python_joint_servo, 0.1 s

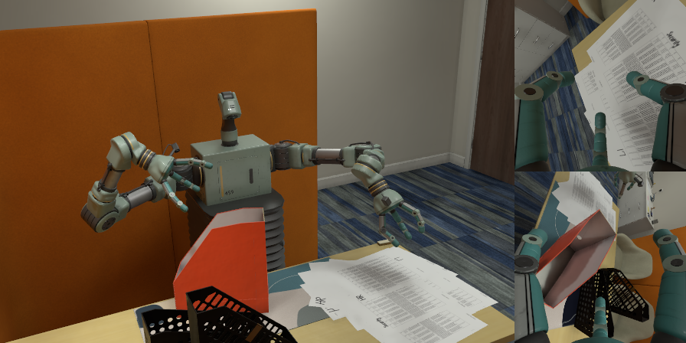R joints 77 61 -20 109 -102 108 -157, 442 -258 381, 43 74 -53, 89 -22 41, 142, tips 0 -82 147, 71 41 147, -71 41 147. L joints 99 39 -86 81 -150 94 -77, 717 308 209, 65 21 -73, 6 -97 -23, 78, tips 0 47 147, 40 -23 147, -41 -23 147. Torso joints 198. Camera 1795 -607 928, -87 35 -34, 39 92 -4
right.servo_j([1.344, 1.056, -0.343, 1.898, -1.772, 1.891, -2.735])
right.gripper.move(0.142)
right.move_thumb(0.000, -0.082, 0.147)
right.move_index(0.071, 0.041, 0.147)
right.move_middle(-0.071, 0.041, 0.147)
left.servo_j([1.730, 0.679, -1.507, 1.413, -2.615, 1.639, -1.337])
left.gripper.move(0.078)
left.move_thumb(0.000, 0.047, 0.147)
left.move_index(0.040, -0.023, 0.147)
left.move_middle(-0.041, -0.023, 0.147)
torso.move(0.198)

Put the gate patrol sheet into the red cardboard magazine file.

right.servo_j([1.343, 1.057, -0.342, 1.898, -1.771, 1.890, -2.735])
left.servo_j([1.705, 0.524, -1.630, 1.136, -2.574, 1.555, -1.316])
left.move_index(0.040, -0.024, 0.147)
left.move_middle(-0.040, -0.024, 0.147)
